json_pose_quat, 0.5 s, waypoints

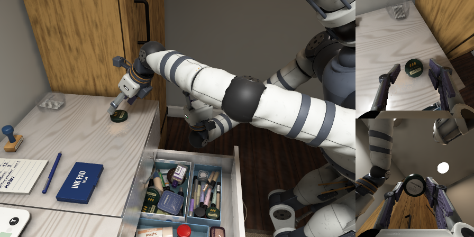R 436 -79 428, 6 2 100, -82 -57 7, 54. L 668 -47 343, 53 -23 -82, -39 -92 1, 68. Camera 409 630 812, 10 -80 -60, -99 -12 1
{"right": {"position": [0.436, -0.079, 0.428], "rotation": [0.462, 0.022, 0.026, 0.886], "gripper": 0.054}, "left": {"position": [0.668, -0.047, 0.343], "rotation": [0.063, 0.934, -0.191, 0.296], "gripper": 0.068}}

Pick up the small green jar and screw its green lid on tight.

{"right": {"rotation": [0.649, 0.015, 0.032, 0.760], "gripper": 0.042}, "left": {"position": [0.673, -0.046, 0.331], "rotation": [0.063, 0.932, -0.191, 0.300]}}
